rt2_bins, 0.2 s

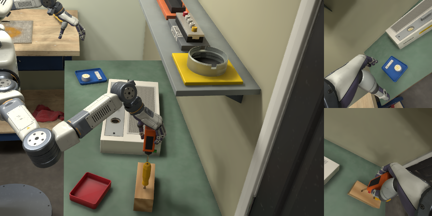R 546 -485 241, 0 0 -100, 92 -39 0, 36, tips 14 22 124, 21 72 125, 4 73 125, -13 73 122, -28 68 109. L 441 399 232, 0 0 -100, -96 29 0, 96, tips 15 12 123, 21 -106 124, 4 -106 125, -13 -107 122, -28 -104 102. Base. Camera 63 -1532 1179, 36 74 -57, 92 -38 10

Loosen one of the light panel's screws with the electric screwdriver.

0 123 148 145 128 128 135 201 129 128 129 128 128 128 128 129 129 128 128 128 128 128 128 128 128 128 128 128 128 0 128 128 128 128 128 128 128 128 128 128 128 128 128 128 128 128 128 128
